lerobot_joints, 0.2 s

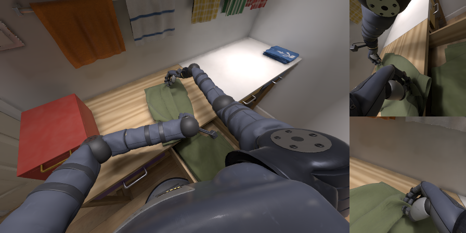R joints 50 24 -21 42 76 -52 -27, 737 -265 179, 9 47 -88, 96 21 21, 9, tips 16 36 124, 21 59 125, 4 60 125, -13 60 122, -27 61 109. L joints 57 -11 -93 95 22 -86 59, 370 -214 177, 11 14 -98, -75 66 1, 0, tips 13 -57 116, 23 -58 126, 3 -52 123, -13 -56 121, -28 -58 109. Torso joints 679. Base. Head -25 55. Camera 116 -31 724, 52 -24 -82, -42 -91 0
{"right_j1.pos": 50.4, "right_j2.pos": 24.3, "right_j3.pos": -21.3, "right_j4.pos": 41.9, "right_j5.pos": 76.0, "right_j6.pos": -52.3, "right_j7.pos": -26.9, "right_grip.pos": 9, "right_thumb_x.pos": 15.7, "right_thumb_y.pos": 35.8, "right_thumb_z.pos": 123.7, "right_index_x.pos": 20.7, "right_index_y.pos": 59.5, "right_index_z.pos": 125.2, "right_middle_x.pos": 4.0, "right_middle_y.pos": 60.1, "right_middle_z.pos": 125.0, "right_ring_x.pos": -13.0, "right_ring_y.pos": 60.1, "right_ring_z.pos": 121.8, "right_little_x.pos": -27.1, "right_little_y.pos": 60.9, "right_little_z.pos": 109.5, "left_j1.pos": 57.5, "left_j2.pos": -10.8, "left_j3.pos": -92.6, "left_j4.pos": 94.6, "left_j5.pos": 21.7, "left_j6.pos": -86.4, "left_j7.pos": 58.8, "left_grip.pos": 0, "left_thumb_x.pos": 13.4, "left_thumb_y.pos": -56.9, "left_thumb_z.pos": 116.3, "left_index_x.pos": 23.3, "left_index_y.pos": -58.1, "left_index_z.pos": 125.8, "left_middle_x.pos": 3.2, "left_middle_y.pos": -52.4, "left_middle_z.pos": 123.1, "left_ring_x.pos": -12.6, "left_ring_y.pos": -56.2, "left_ring_z.pos": 121.4, "left_little_x.pos": -27.6, "left_little_y.pos": -58.5, "left_little_z.pos": 109.1, "t1.pos": 678.5, "forward.pos": 0.0, "left.pos": 0.0, "turn_left.pos": 0.0, "pan.pos": -25.1, "tilt.pos": 55.0}

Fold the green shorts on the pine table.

{"right_j1.pos": 50.4, "right_j2.pos": 24.3, "right_j3.pos": -21.3, "right_j4.pos": 42.0, "right_j5.pos": 76.0, "right_j6.pos": -52.3, "right_j7.pos": -26.9, "right_grip.pos": 20, "right_thumb_x.pos": 14.0, "right_thumb_y.pos": 28.4, "right_thumb_z.pos": 125.2, "right_index_x.pos": 21.0, "right_index_y.pos": 63.0, "right_index_z.pos": 125.5, "right_middle_x.pos": 4.1, "right_middle_y.pos": 63.8, "right_middle_z.pos": 125.3, "right_ring_x.pos": -13.0, "right_ring_y.pos": 63.9, "right_ring_z.pos": 121.8, "right_little_x.pos": -27.3, "right_little_y.pos": 65.8, "right_little_z.pos": 109.5, "left_j1.pos": 57.5, "left_j2.pos": -10.9, "left_j3.pos": -92.5, "left_j4.pos": 94.4, "left_j5.pos": 21.8, "left_j6.pos": -86.3, "left_j7.pos": 58.7, "left_grip.pos": 29, "left_thumb_x.pos": 16.9, "left_thumb_y.pos": -16.4, "left_thumb_z.pos": 125.7, "left_index_x.pos": 19.7, "left_index_y.pos": -63.5, "left_index_z.pos": 124.7, "left_middle_x.pos": 4.2, "left_middle_y.pos": -65.9, "left_middle_z.pos": 126.0, "left_ring_x.pos": -12.6, "left_ring_y.pos": -62.7, "left_ring_z.pos": 121.4, "left_little_x.pos": -27.7, "left_little_y.pos": -65.1, "left_little_z.pos": 109.1, "t1.pos": 678.5, "forward.pos": 0.0, "left.pos": 0.0, "turn_left.pos": 0.0, "pan.pos": -25.0, "tilt.pos": 55.0}
